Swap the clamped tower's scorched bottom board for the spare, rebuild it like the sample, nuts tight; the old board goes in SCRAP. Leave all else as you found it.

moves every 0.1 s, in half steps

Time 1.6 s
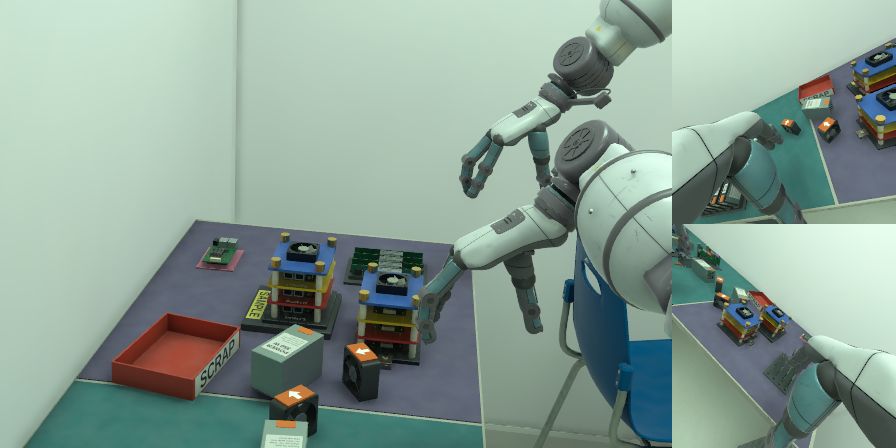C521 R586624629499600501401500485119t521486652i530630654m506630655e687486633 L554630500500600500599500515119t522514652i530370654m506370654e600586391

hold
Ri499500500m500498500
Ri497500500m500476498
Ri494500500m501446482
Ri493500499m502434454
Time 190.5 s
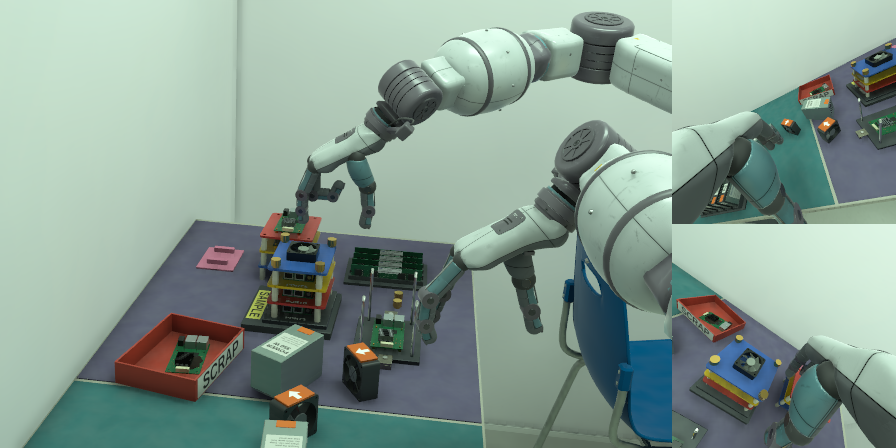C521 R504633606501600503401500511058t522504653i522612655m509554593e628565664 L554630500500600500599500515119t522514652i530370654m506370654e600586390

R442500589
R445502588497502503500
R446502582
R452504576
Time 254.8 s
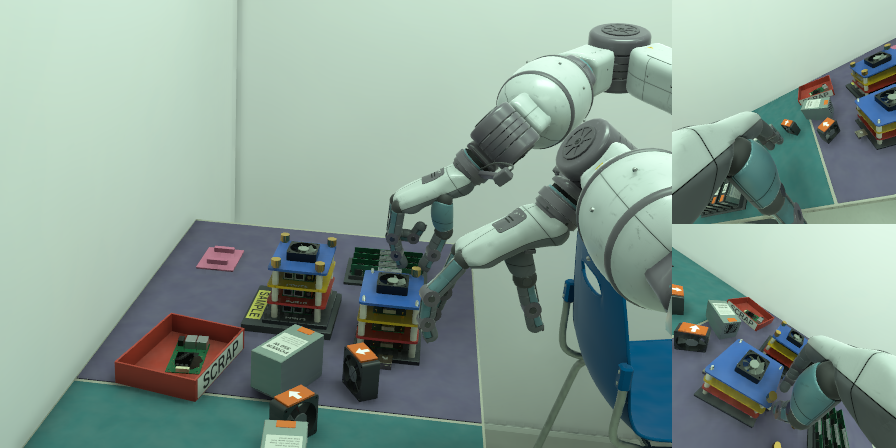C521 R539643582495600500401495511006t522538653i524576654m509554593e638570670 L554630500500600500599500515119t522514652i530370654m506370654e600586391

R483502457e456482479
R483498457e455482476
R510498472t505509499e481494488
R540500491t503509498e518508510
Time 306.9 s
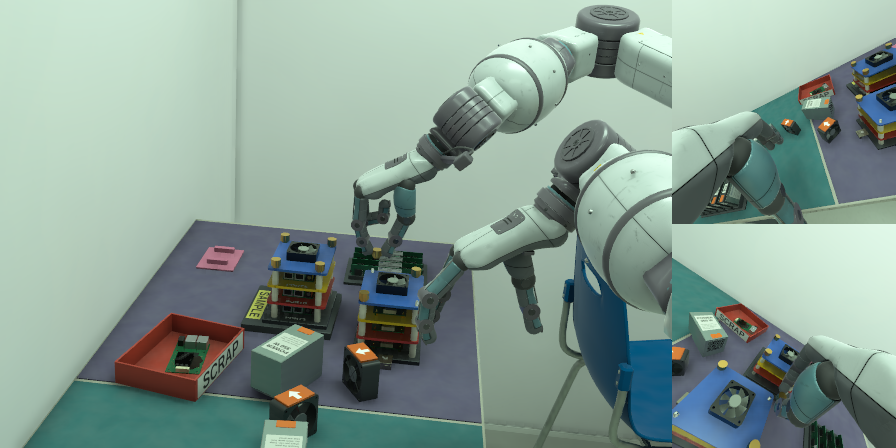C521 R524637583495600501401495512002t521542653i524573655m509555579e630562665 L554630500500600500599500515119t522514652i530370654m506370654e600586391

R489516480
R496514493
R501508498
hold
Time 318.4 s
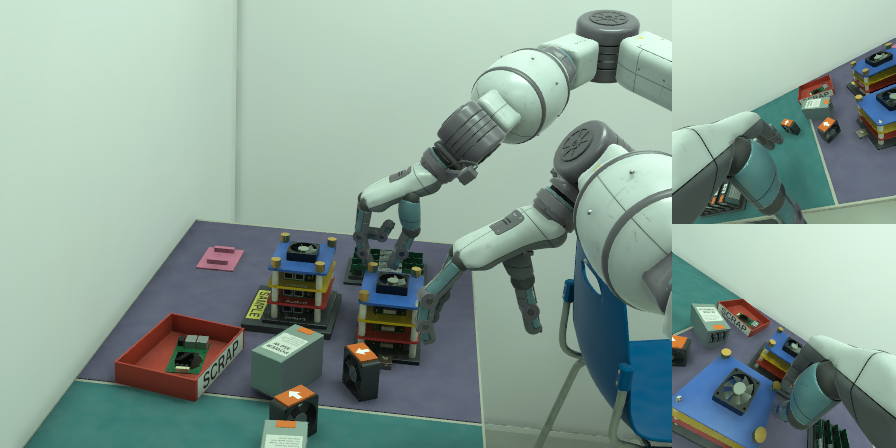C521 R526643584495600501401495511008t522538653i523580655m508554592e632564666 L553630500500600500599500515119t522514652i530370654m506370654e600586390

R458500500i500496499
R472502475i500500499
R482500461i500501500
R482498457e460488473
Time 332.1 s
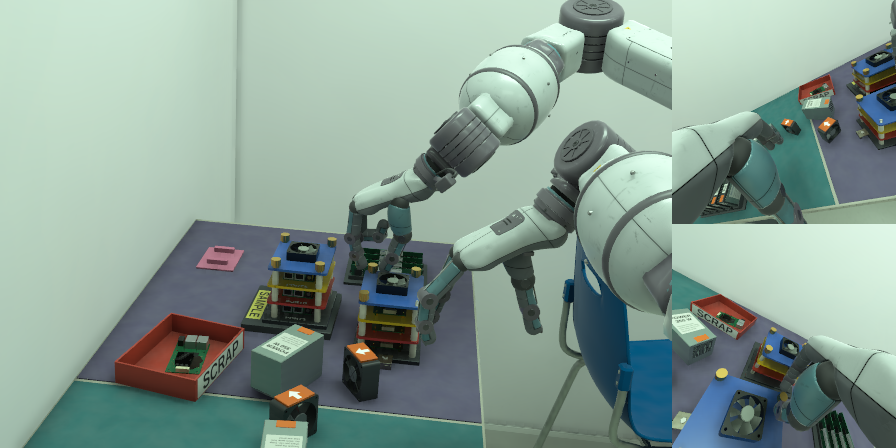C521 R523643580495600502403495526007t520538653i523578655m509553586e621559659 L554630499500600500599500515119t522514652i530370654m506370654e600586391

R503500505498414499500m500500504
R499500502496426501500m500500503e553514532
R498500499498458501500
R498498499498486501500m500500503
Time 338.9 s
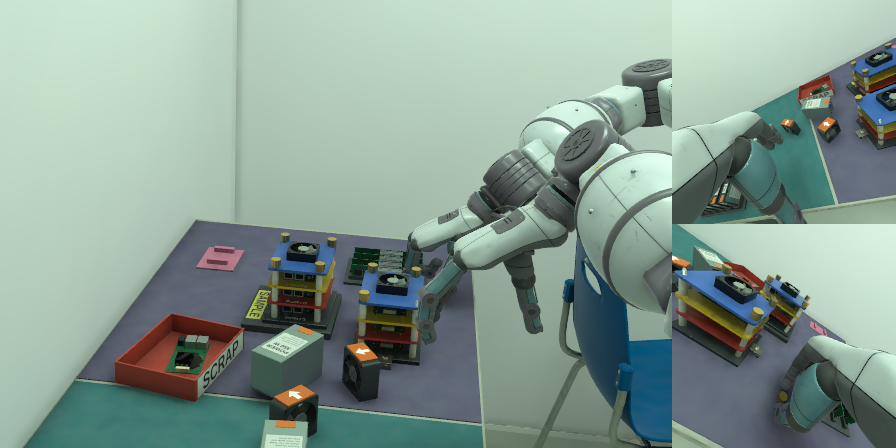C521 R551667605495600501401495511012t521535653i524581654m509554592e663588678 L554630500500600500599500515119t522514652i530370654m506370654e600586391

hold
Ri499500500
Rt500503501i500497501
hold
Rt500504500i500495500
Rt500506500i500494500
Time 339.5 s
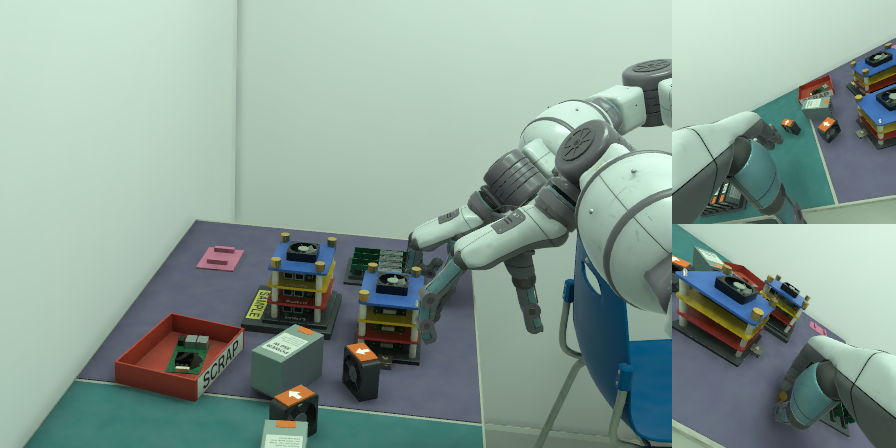C521 R551667605495600501401495511008t521537654i523578655m509554592e664588678 L554630500500600500599500515119t522514652i530370654m506370654e600586391

Rt500506500i501494500
Rt500505500i501494500
Ri500497499
Rt501505498i501495498
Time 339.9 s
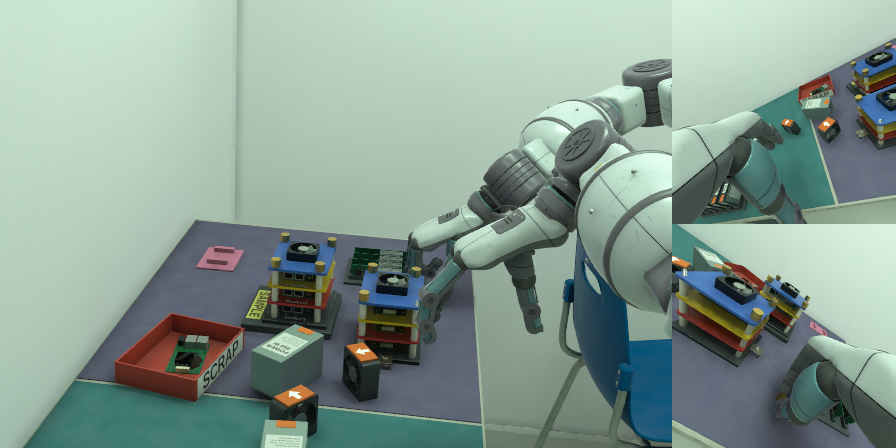C521 R551667605495600501401495511003t521540654i524573656m509554592e664588678 L554630500500600500599500515119t522514652i530370654m506370654e600586391

Rt501509497i501492497m500500496
R500500500
R500488500m500500496
R500472500m500500496
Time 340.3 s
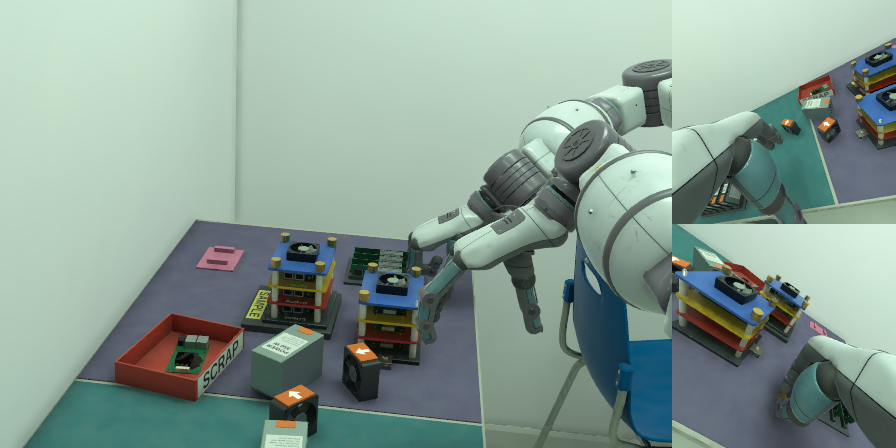C521 R551667605495600501401495511001t521542653i524573655m509554589e664588678 L554630500500600500599500515119t522514652i530370654m506370654e600586391

R500452500m500500496
R500436500m500500496
R498422499m500500496e511504503
R499416498e504496501
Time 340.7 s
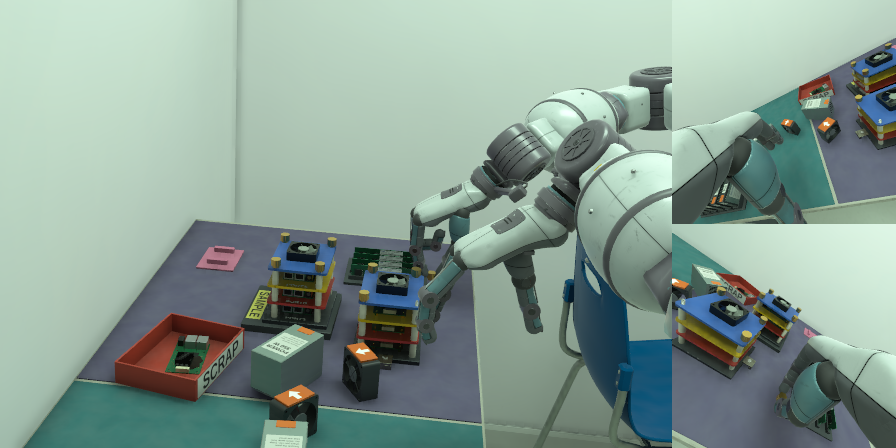C521 R550653605494600501401494511001t521542653i524573655m509554583e667590679 L554630500500600500599500515119t522514652i530370654m506370654e600586391

R498424487m500500496
R492434471
R487452446
R481468423m500501498
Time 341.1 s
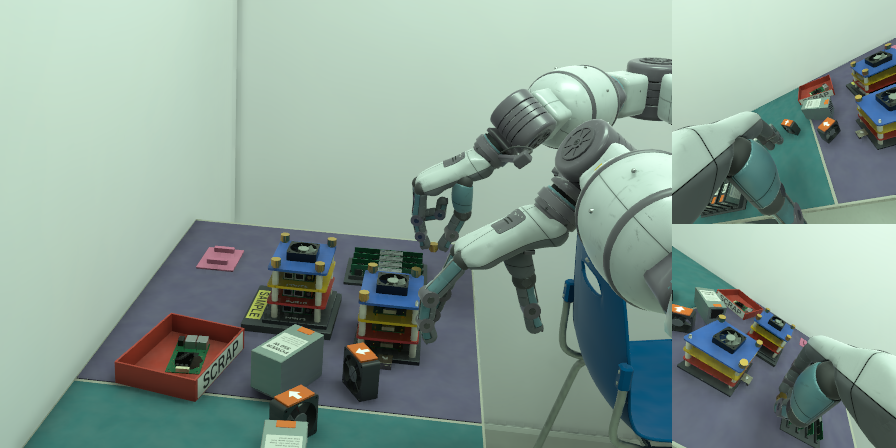C521 R549639598494600501401494511001t521542653i524573655m509554580e661584678 L554630500500600500599500515119t522514652i530370654m506370654e600586391

R477480408
R478490399
R478496398e391412447
R478498398
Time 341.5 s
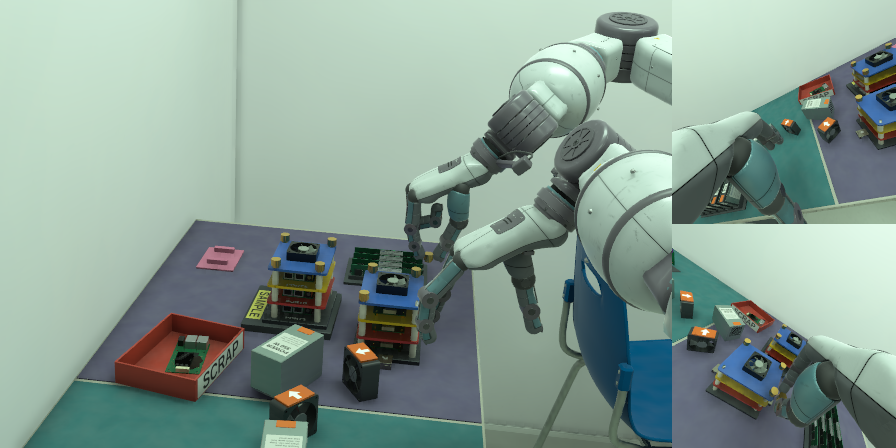C521 R545637578495600501401495511002t521542653i524573655m509555578e639563669 L554630500500600500599500515119t522514652i530370654m506370654e600586391

R479498404
R479498410
R483502424
R487506438
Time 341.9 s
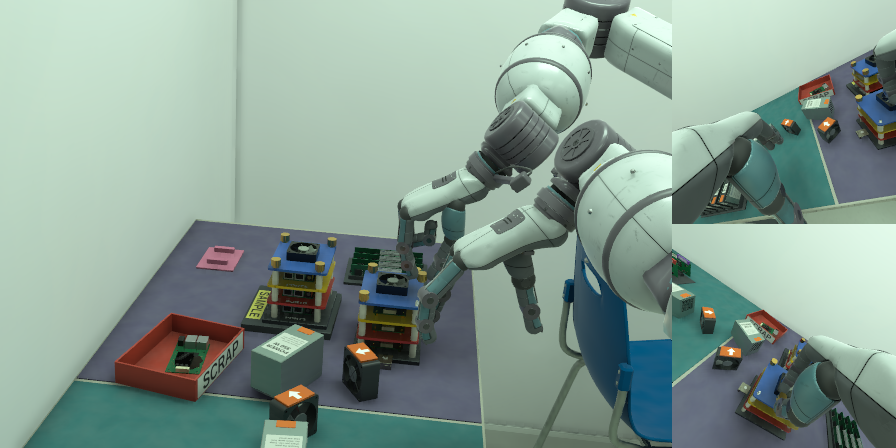C521 R541637558495600501401495511002t521542653i524573655m509555578e619550655 L554630500500600500599500515119t522514652i530370654m506370654e600586391

R492510458
R495514474
R497512489
R499508498e496510501
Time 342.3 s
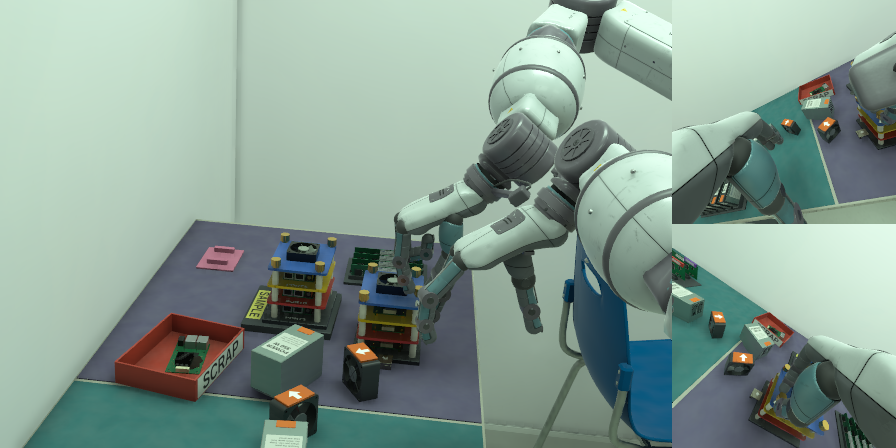C521 R539639552495600501401495511002t521542653i524573655m509555578e612548649 L554630500500600500599500515119t522514652i530370654m506370654e600586391

hold
hold
hold
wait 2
R499500498
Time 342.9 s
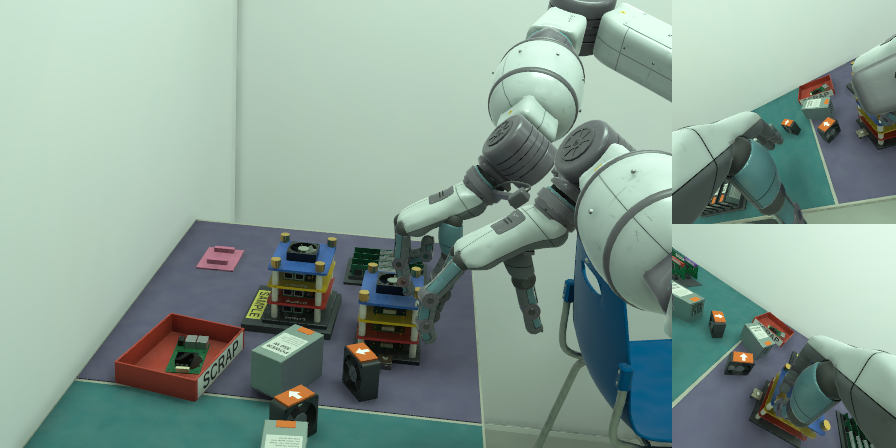C521 R539640552495600501401495511002t521542653i524573655m509555578e612549650 L554630500500600500599500515119t522514652i530370654m506370654e600586391

R499502498
R499504498
R500508500
R500508500
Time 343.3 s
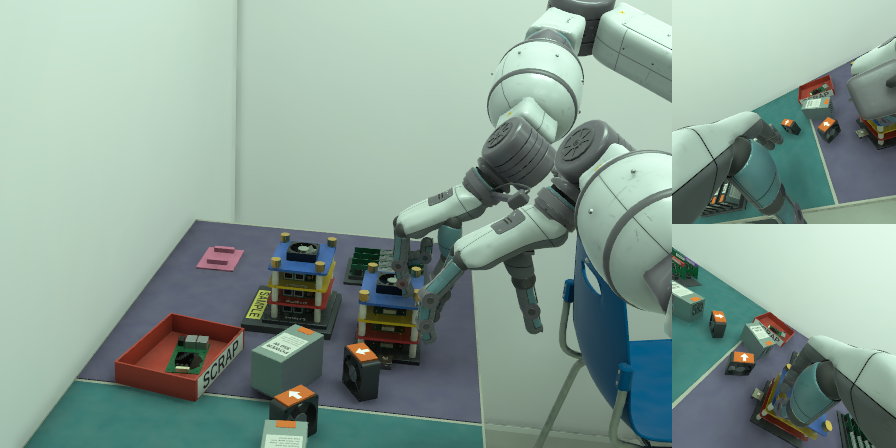C521 R539640551495600501401495511002t521542653i524573655m509555578e612549649 L554630500500600500599500515119t522514652i530370654m506370654e600586391

R500508500
R500506500
R500506500
hold
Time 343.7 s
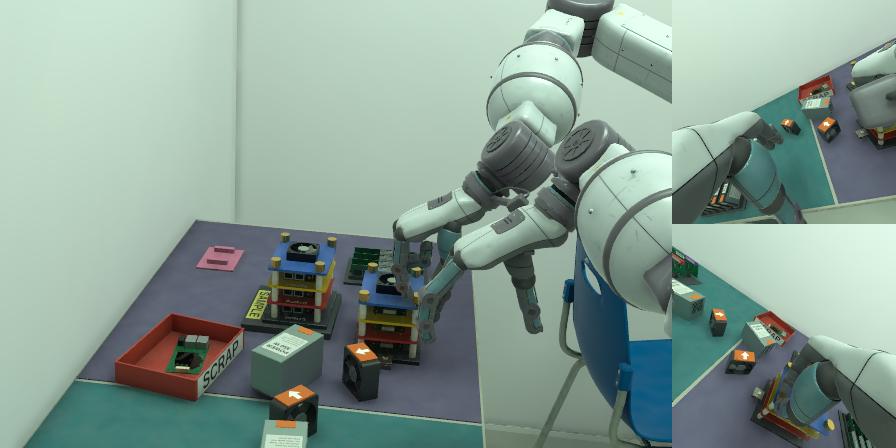C521 R539642551495600501401495511002t521542653i524573655m509555578e611550649 L554630500500600500599500515119t522514652i530370654m506370654e600586391

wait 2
Rt501504499i500496499
Rt500499500i500499500
R500498500i500501500
R501498502
R502500513t500499500i500501500
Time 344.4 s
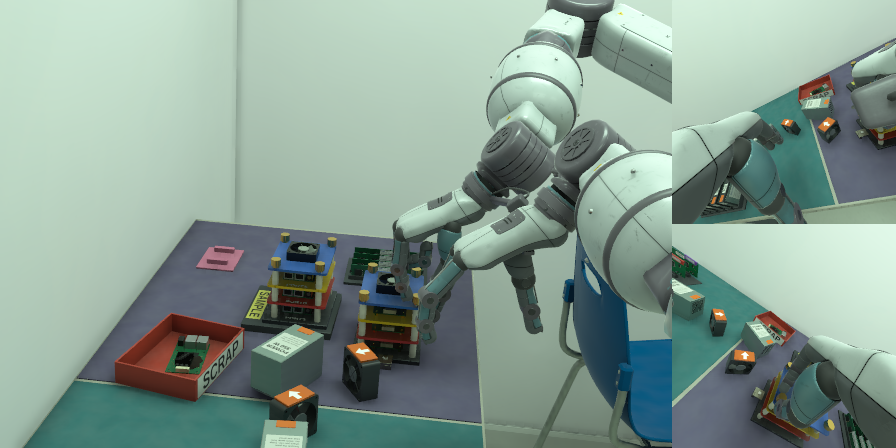C521 R539642551495600501401495511004t520540653i524574655m509555578e611550649 L554630500500600500599500515119t522514652i530370654m506370654e600586391

R499502523i500501500
R494502525t500498500i499502500
R489502517i500503500m500499503
R490500493t501499500i500502500m500499505
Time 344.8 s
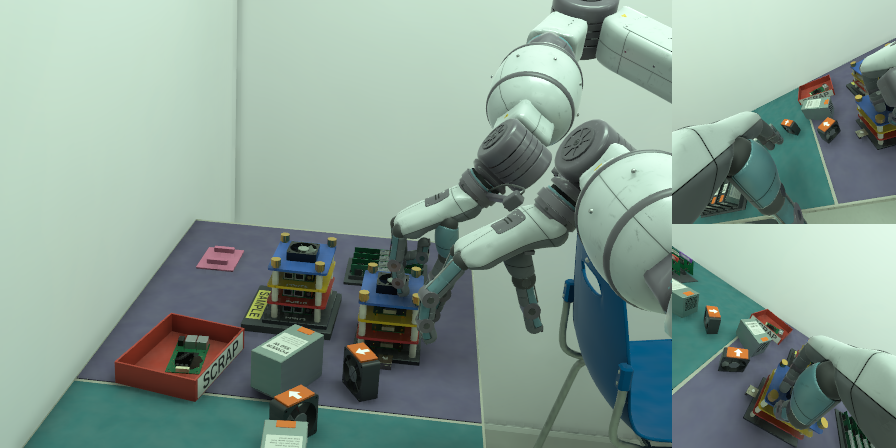C521 R538642556495600501401495511007t520539653i524576655m509555579e614551652 L554630500500600500599500515119t522514652i530370654m506370654e600586391

R493500469m500499510
R486500456m500501507
R483500457m499501505
R515500471t504506499m499500503
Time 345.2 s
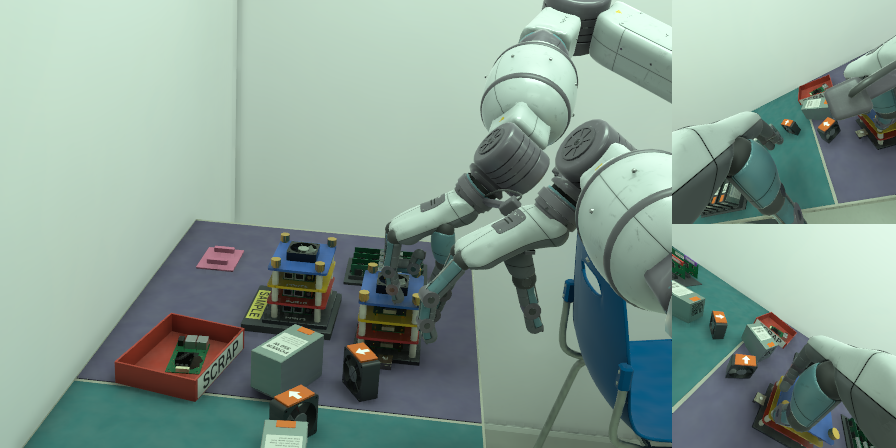C521 R536642548495600501401495511012t520534654i524577655m509555588e608548645 L554630500500600500599500515119t522514652i530370654m506370654e600586391

R550500492t502506499m500500502
R543498517t501502500m500500502
R515498534m500500502e530516532
R507502540t499499500m500500502e533524535
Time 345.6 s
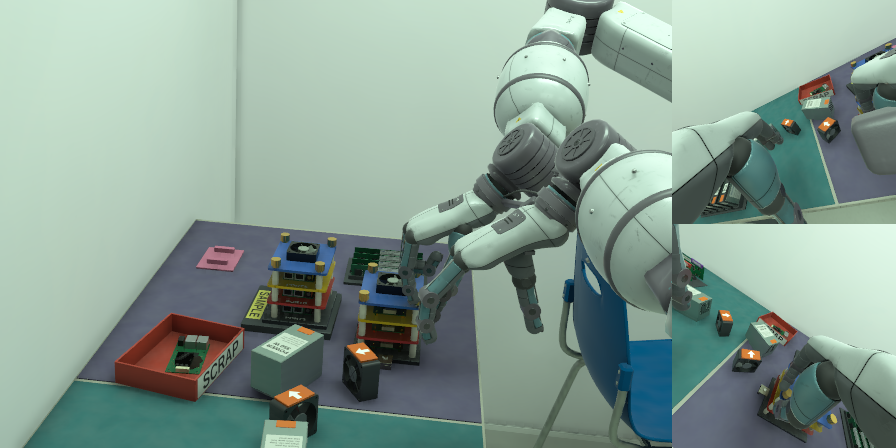C521 R542642549494600500401494511007t522539653i525579656m509555590e611549649 L554630499500600500599500515119t522514652i530370654m506370654e600586390

R512506545m500500502e537520536
R490506534i499491498e520508518
R462500516i500490498e495500496
R464500487i500497499
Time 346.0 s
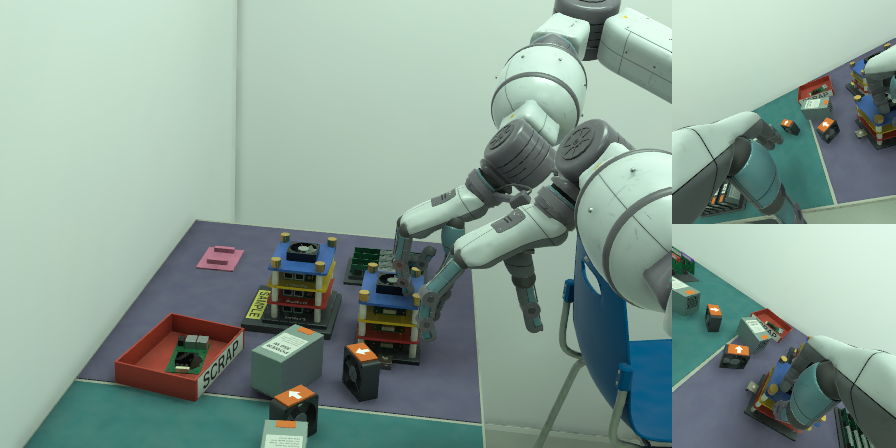C521 R541642556495600501401495511007t521538653i523578655m509555593e615551653 L554630500500600500599500515119t522514652i530370654m506370654e600586391

R479502465i500501500
R483502457
R485500460t503503500
R516498474t504507499
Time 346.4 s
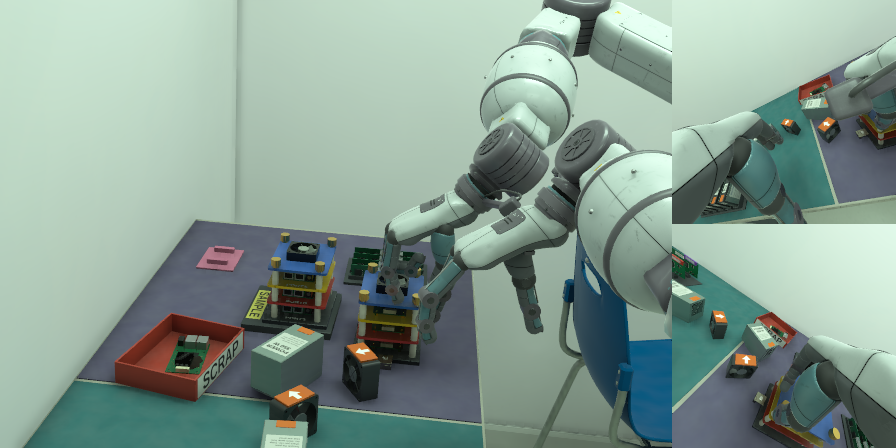C521 R536642548495600501401495511011t520534654i524577655m509555593e608548645 L554630500500600500599500515119t522514652i530370654m506370654e600586391

R550500492t503506499
R542500514t501501500
R513498533
R507500540t499499500
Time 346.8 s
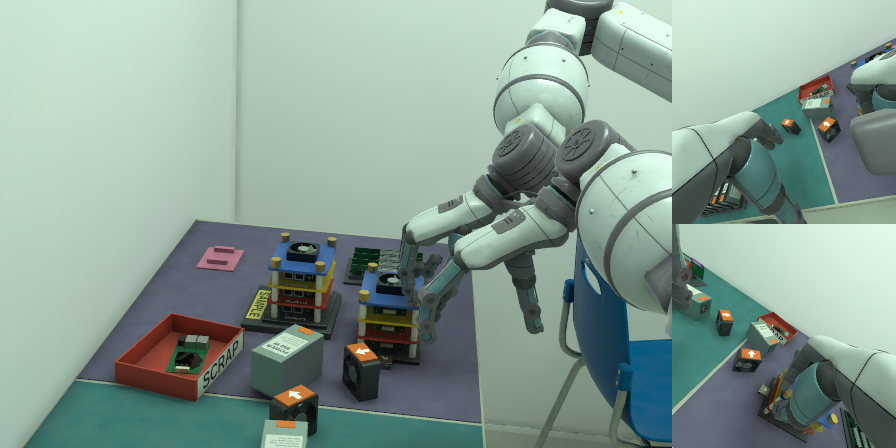C521 R542642549494600500401494510008t522539653i525580655m509555593e611549648 L554630499500600500599500515119t522514652i530370654m506370654e600586390

R512504545
R492504535i499492498
R462500516i500491498
R462500487i500497500
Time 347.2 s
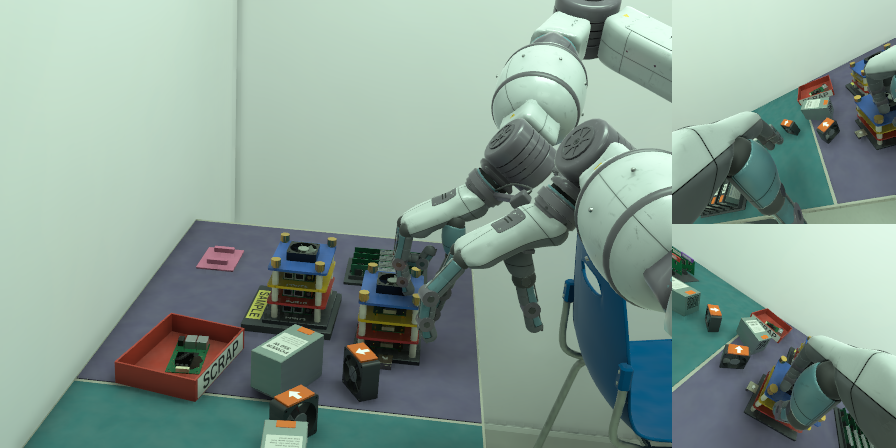C521 R539642556495600500401495511007t522538653i523577655m509555593e615551653 L554629500500600500599500515119t522514652i530370654m506370654e600586391

R479502465i500500501e467494471
R483502457i500501500
R485500460
R516498474t504507499
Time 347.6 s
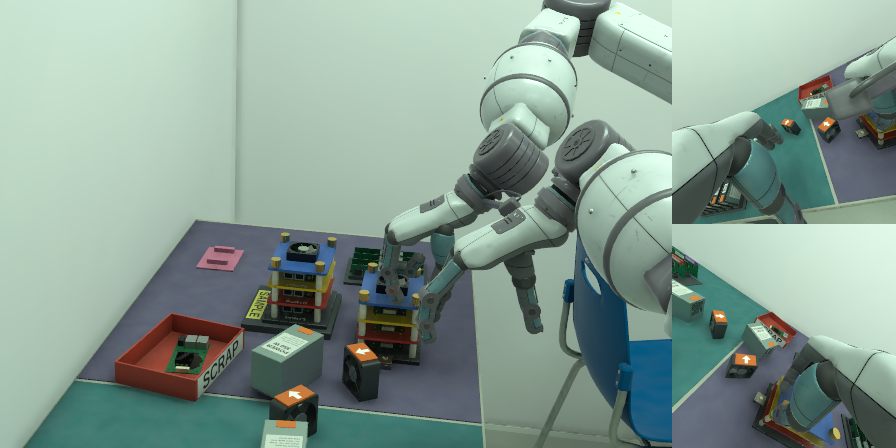C521 R536642548495600501401495511012t520534654i524577655m509555593e608549645 L554630500500600500599500515119t522514652i530370654m506370654e600586391

R551498490t502507499
R544500515t501502500
R513500533
R505502539t499499500
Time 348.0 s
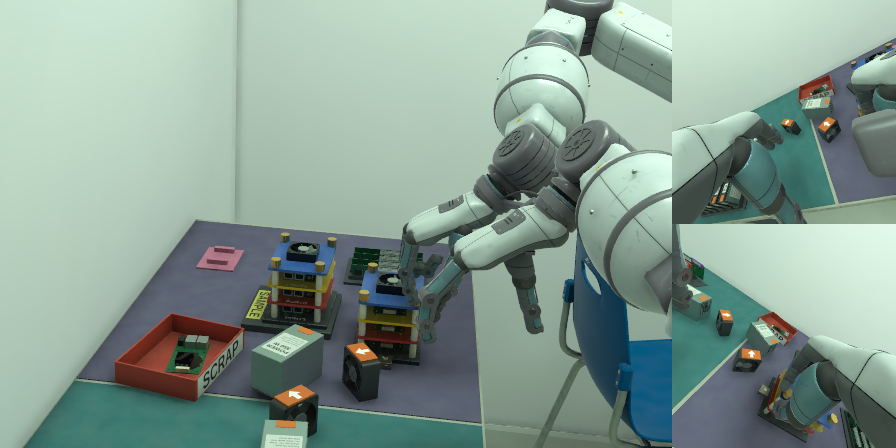C521 R542642549494600500401494510007t522539653i525579655m509555593e611549648 L554630499500600500599500515119t522514652i530370654m506370654e600586390

R516506544
R519508533i499493499
Ri500490499
Ri500493499
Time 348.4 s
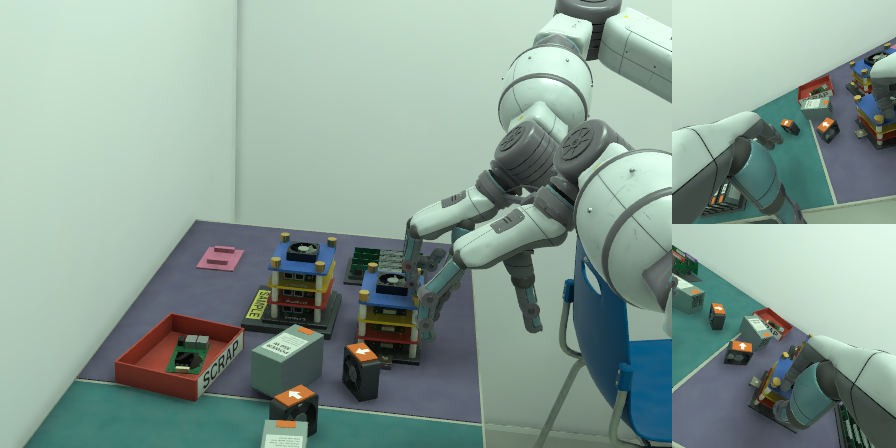C521 R544643556494600500401494511007t521539653i523579655m509555593e617551654 L554630500500600500599500515119t522514652i530370654m506370654e600586391

Ri500499500
Ri500502500
hold
R484500504
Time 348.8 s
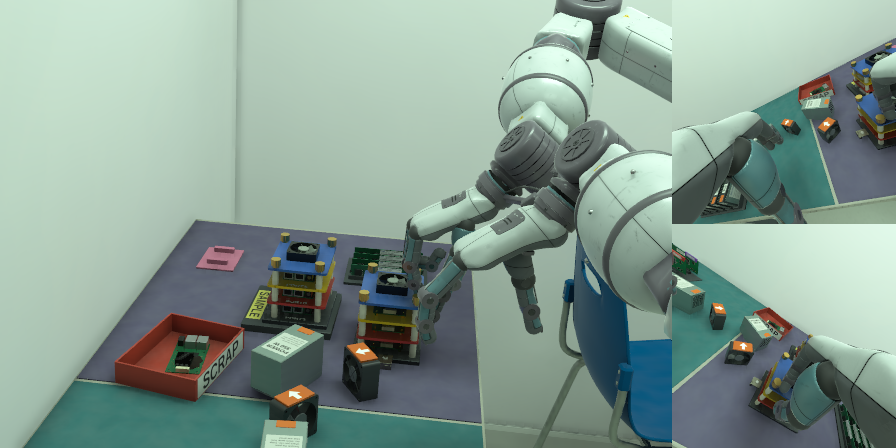C521 R544642555495600501401495511006t521539653i524576655m509555593e616551654 L554630500500600500599500515119t522514652i530370654m506370654e600586391

R457500506i499503500
R451502498
R471502477i500501500
R486500462i500499500
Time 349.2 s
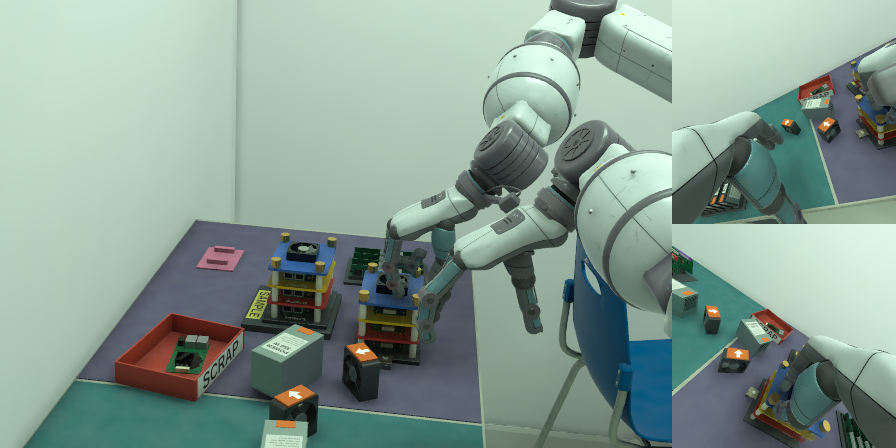C521 R537643554495600501401495511008t519538653i523579655m509555593e612550650 L554630500500600500599500515119t522514652i530370654m506370654e600586391

R483496457e463492464
R499496462t506505500
R538500478t506509499
R549502502
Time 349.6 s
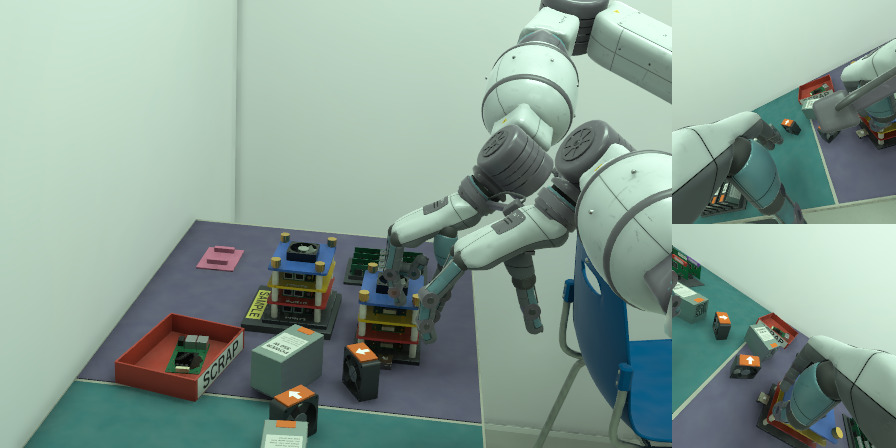C521 R539643547495600501401495511008t522538654i523578655m509555593e608548645 L553630499500600500599500515119t522514652i530370654m506370654e600586391

R526500526t500501500
R508498538t499499500
R512502543
R505504539
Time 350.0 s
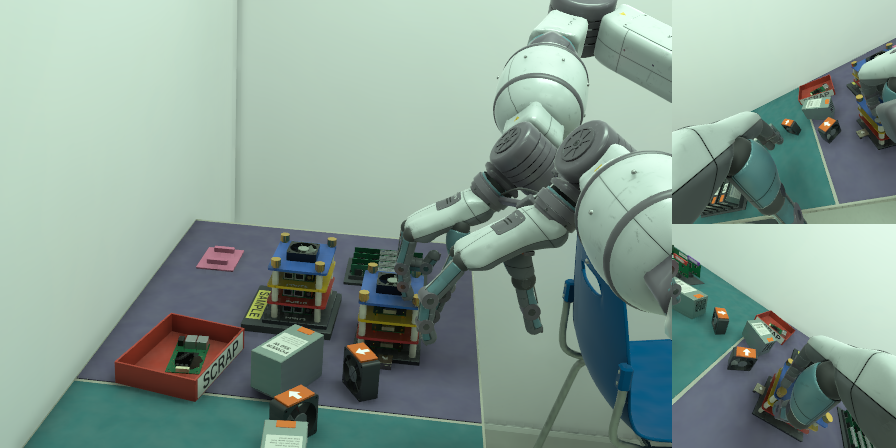C521 R542642553494600501401494511011t522539653i523585656m509555593e614550652 L553630499500600500599500515119t522514652i530370654m506370654e600586390

R474502524i500491498
R458500500i500495499
R472502475i500499500
R482502461i500501500
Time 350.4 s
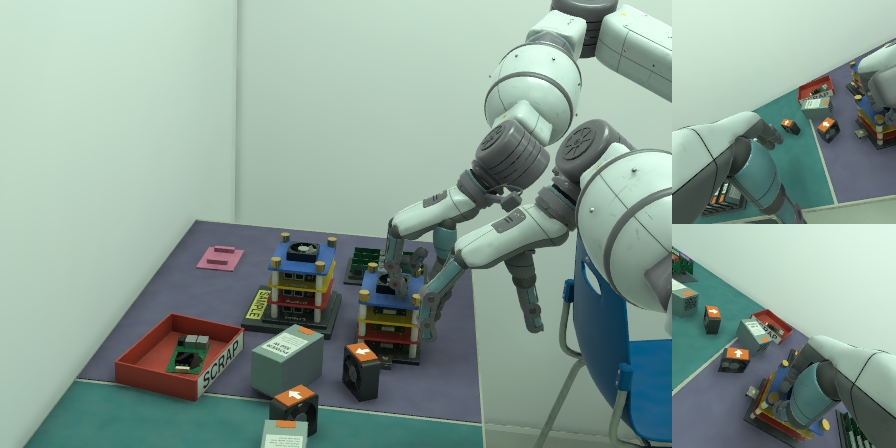C521 R537643555495600501401495511007t522538653i524576654m509555593e613550650 L554630500500600500599500515119t522514652i530370654m506370654e600586391

R480498456
R498498464t504506499
R539500480t504509499e498504499
R551502503t501504499
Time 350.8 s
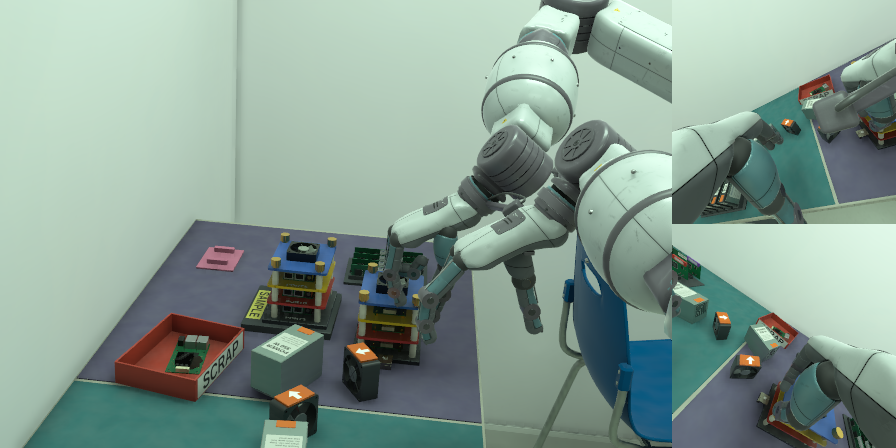C521 R539643547495600501401495511007t522538653i524577654m509555593e608548645 L554630499500600500599500515119t522514652i530370654m506370654e600586391

R526500526t500501500
R505498539t499499500
R512502543i499499500
R506506537i499494499
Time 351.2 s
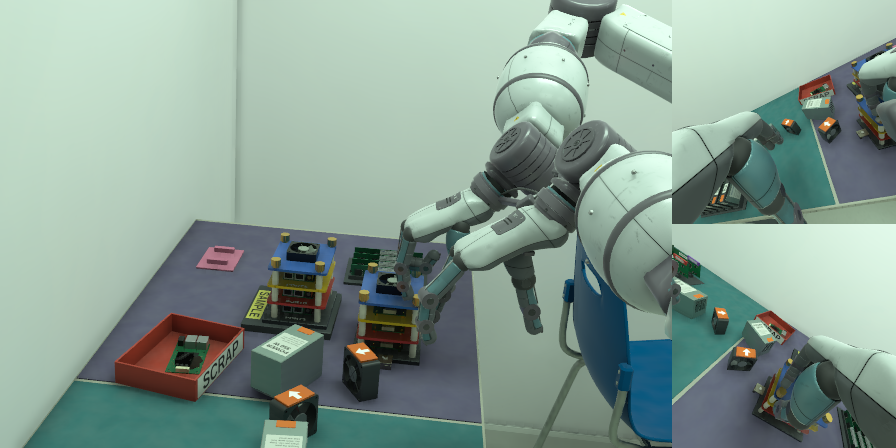C521 R542642553494600501401494511010t522539653i523585656m509555593e614550652 L554630499500600500599500515119t522514652i530370654m506370654e600586390

R474504524i500491499
R458500502
R471500477i500499500
R483500459i500501500
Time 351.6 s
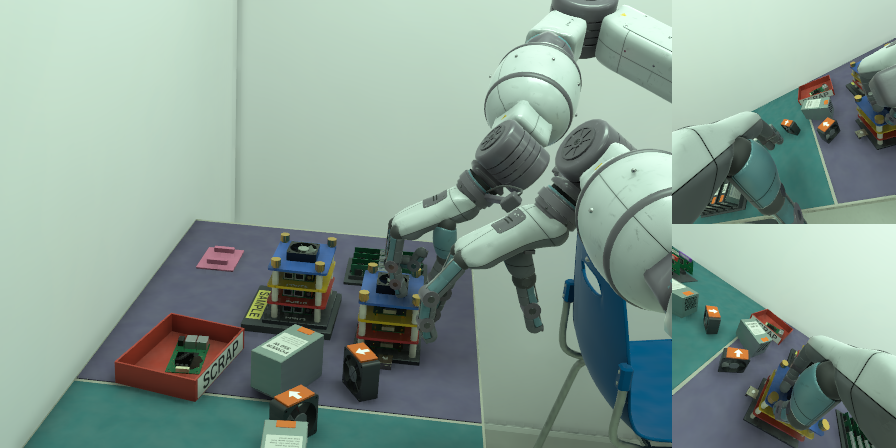C521 R537643554495600501401495511007t520538653i524576655m509555593e613550650 L554630500500600500599500515119t522514652i530370654m506370654e600586391

R480500456
R498498464t504505499
R539500480t504509499
R551500505
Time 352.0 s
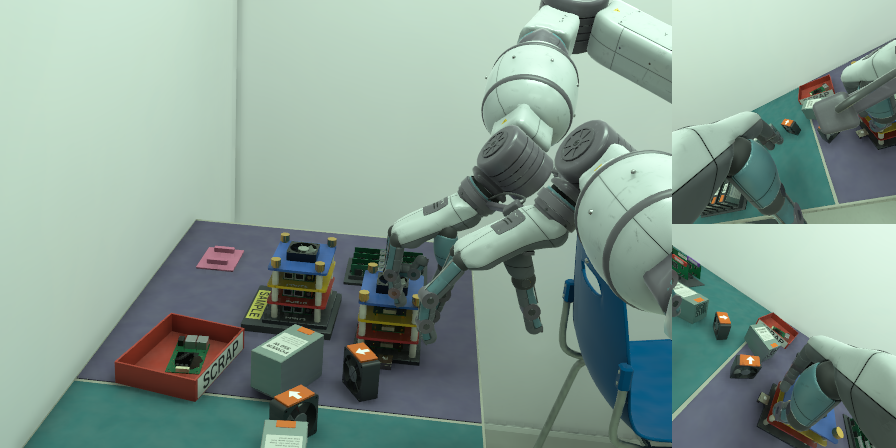C521 R539643547495600501401495511007t521538653i524577655m509555593e608547645 L553630499500600500599500515119t522514652i530370654m506370654e600586391

R526500526t500501500e528520533
R508500538t499499500e531522534
R512504543
R505506539
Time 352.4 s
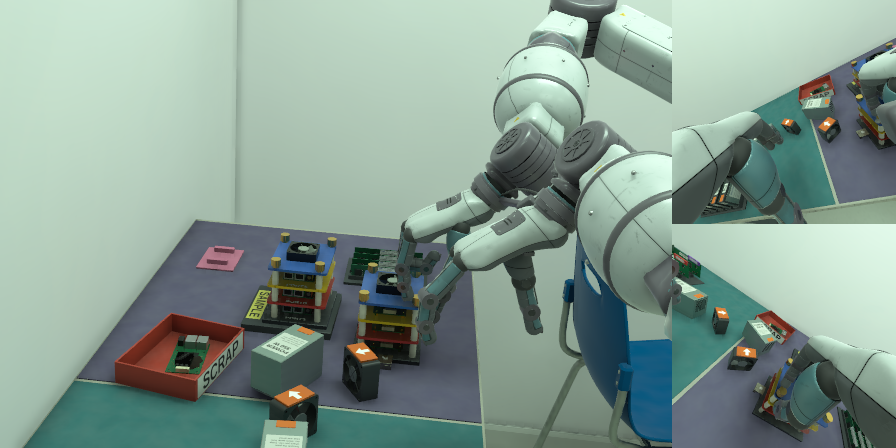C521 R542642553494600501401494511011t522539653i523585656m509555593e614551652 L553630499500600500599500515119t522514652i530370654m506370654e600586390

R474502526i500490498
R458498502i500495499
R472500475i500499500
R483502459i500501500
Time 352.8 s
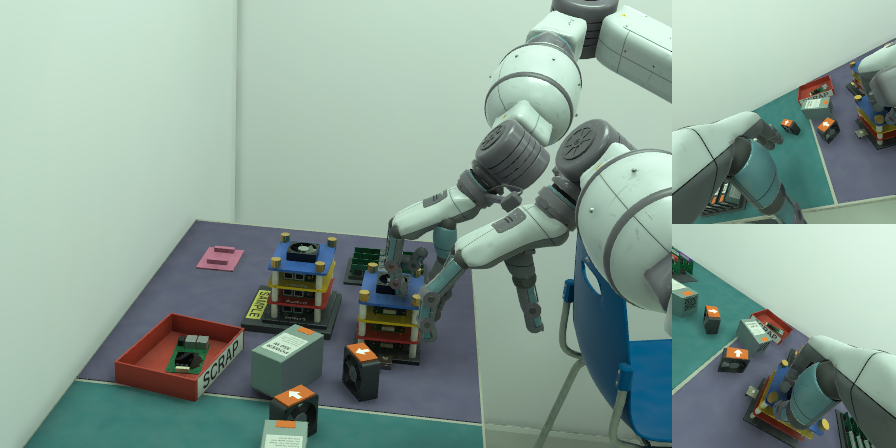C521 R538643555495600501401495511006t521539653i524576655m509555593e613550650 L554630500500600500599500515119t522514652i530370654m506370654e600586391

R480500456
R498498464t504505499i500501500
R537500480t504509499
R551500505
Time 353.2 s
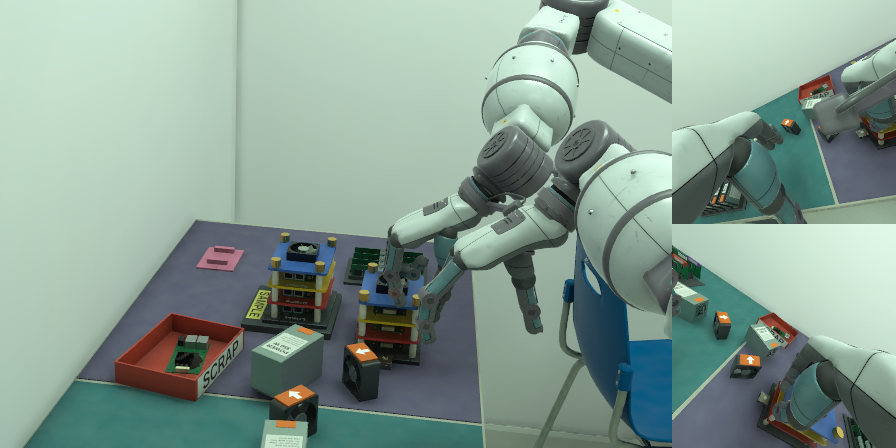C521 R539643547495600501401495511007t522538653i524577655m509555593e608547645 L554630499500600500599500515119t522514652i530370654m506370654e600586391

R526500526t500501500
R508500538t499499500
R512502543
R519504535i499493499
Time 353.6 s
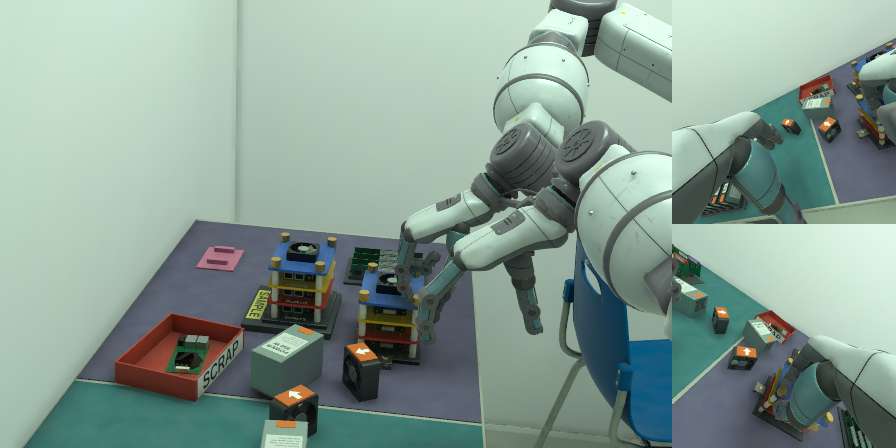C521 R542643553494600501401494511010t522539653i523585656m509555593e614550651 L553630499500600500599500515119t522514652i530370654m506370654e600586390

R516502517i500490498
Ri501492498
Ri500498499
Ri500502500
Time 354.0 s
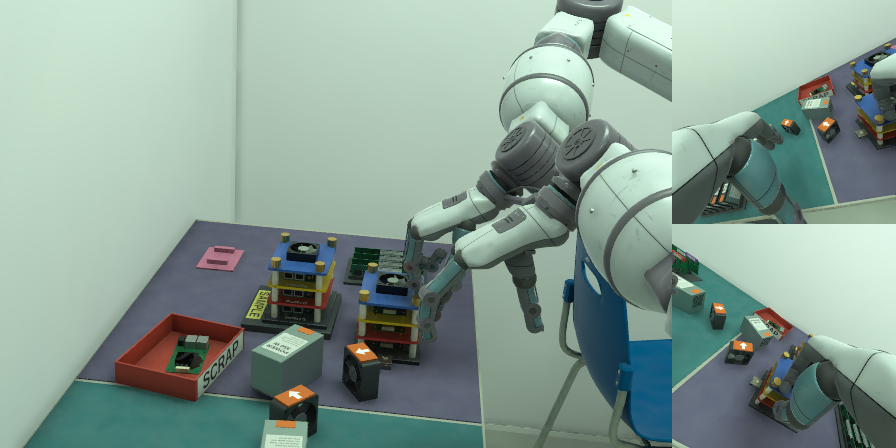C521 R545643555495600501401495511006t521539653i524575654m509555593e616551653 L554630500500600500599500515119t522514652i530370654m506370654e600586391

hold
R495500503i499503501
R472498504
R449500504e484502489
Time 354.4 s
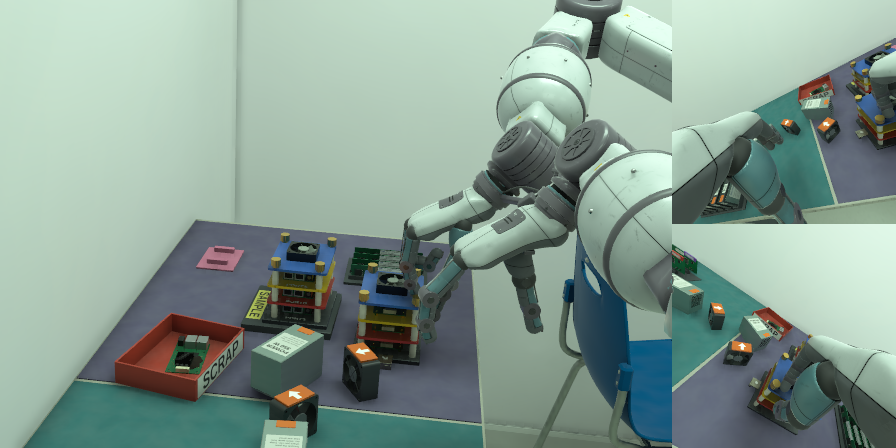C521 R544643556495600501401495511007t521539653i523578655m509555593e616550653 L554630500500600500599500515119t522514652i530370654m506370654e600586391

R460500488
R482502470
R485500458
R485498458
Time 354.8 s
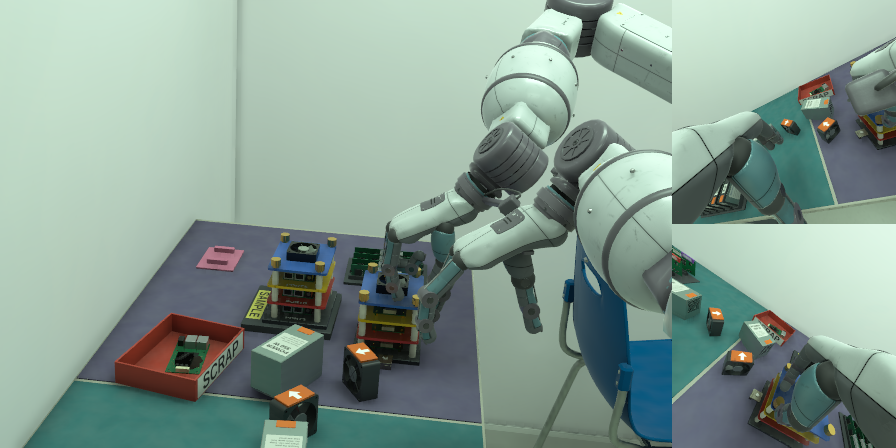C521 R536643551495600501401495511014t516532654i523578655m509555593e610549647 L554630500500600500599500515119t522514652i530370654m506370654e600586391

R517500470t506508499
R549500490t504509499
R542500514t501503500
R513498533t500499500
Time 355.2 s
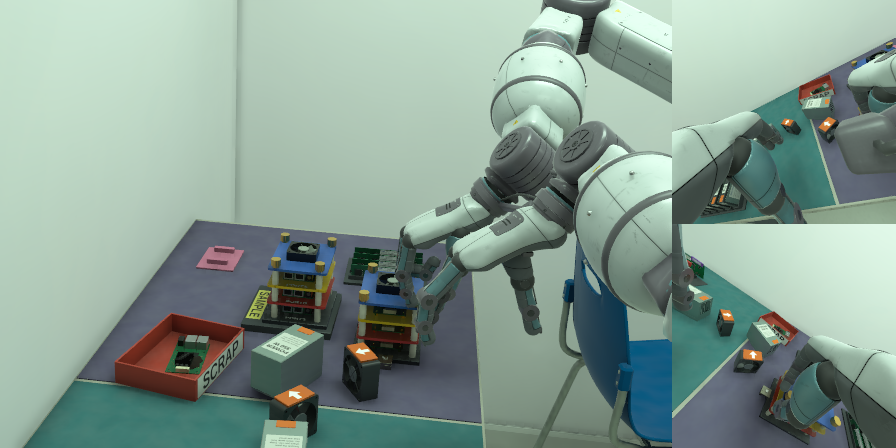C521 R542643548495600501401494511006t522540653i523578655m509555593e610548647 L554630499500600500599500515119t522514652i530370654m506370654e600586390

R507500540i500499500
R513504541t499499500
R491504531i501492498
R462502514i501492498
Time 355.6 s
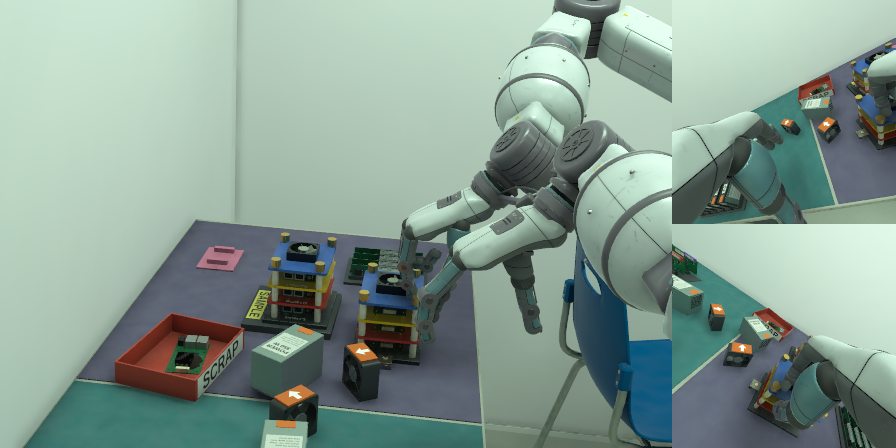C521 R543643555495600501401495511008t522538653i523580655m509555593e616551653 L554630500500600500599500515119t522514652i530370654m506370654e600586391

R462500489i500498500
R479500467i500501501e469492472
R483500457
R483498457i500501500
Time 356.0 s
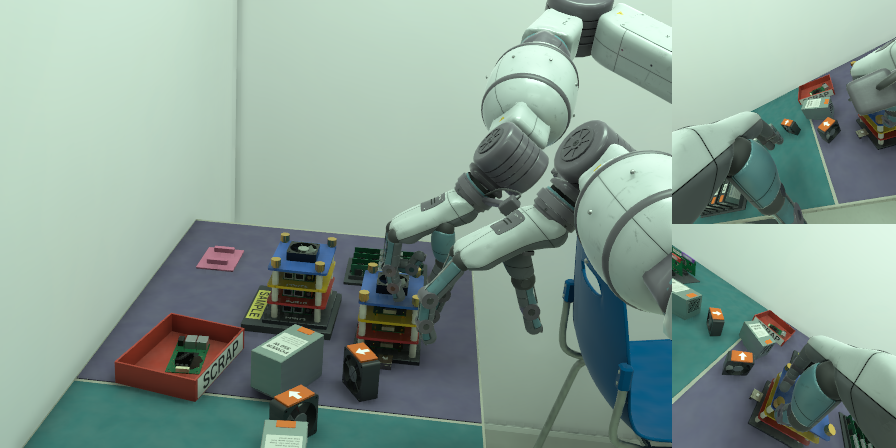C521 R536643551495600501401495511014t516532654i524577655m509555593e610549647 L554630500500600500599500515119t522514652i530370654m506370654e600586391

R510500472t507508499
R540502491t504509499
R539500516t501503500
R519498533t499500500
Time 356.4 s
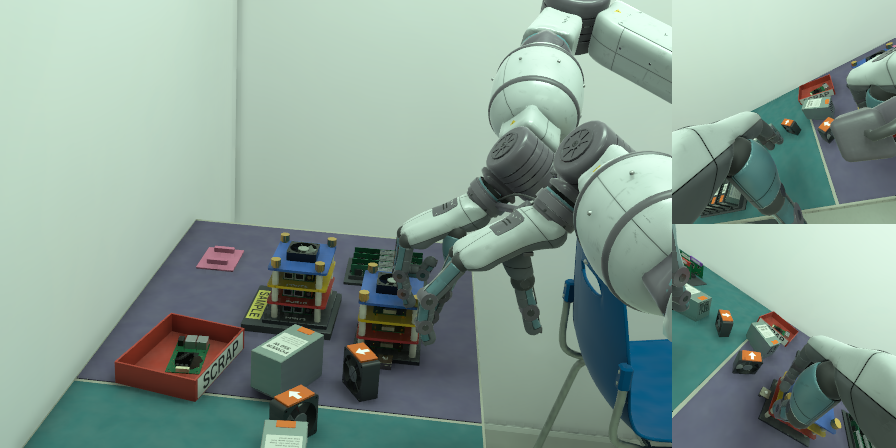C521 R541643548495600501401495511006t523540653i524577655m509555593e610548647 L554630499500600500599500515119t522514652i530370654m506370654e600586390

R513500539
R515502540t499499500
R491502529i500492498
R461500511
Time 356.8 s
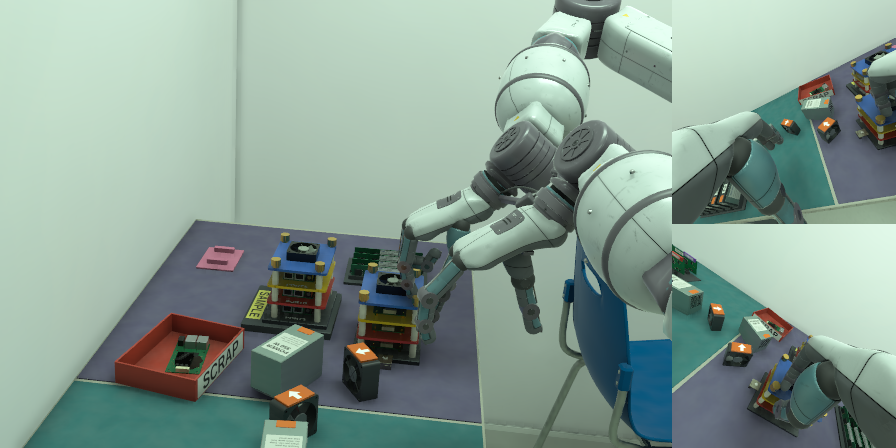C521 R543643555495600501401495511008t522539653i523580655m509555593e616551653 L554630500500600500599500515119t522514652i530370654m506370654e600586391

R462500487i500499500
R479500467
R483500457e462492466
R483498457
